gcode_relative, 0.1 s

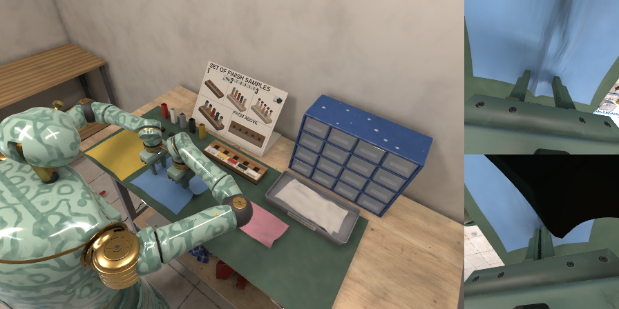R 436 -84 47, 0 0 -100, 100 -1 0, 2. L 442 74 21, 1 -1 -100, -100 0 -1, 41. Base. Camera 14 -582 884, 57 39 -72, 61 -79 5

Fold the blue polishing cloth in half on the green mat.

T1 G91 G1 X0.0 Y0.0 Z0.0 A0.0 B0.0 C0.0 S4.4
T2 G91 G1 X0.4 Y0.0 Z0.5 A0.2 B0.0 C0.0 S40.7
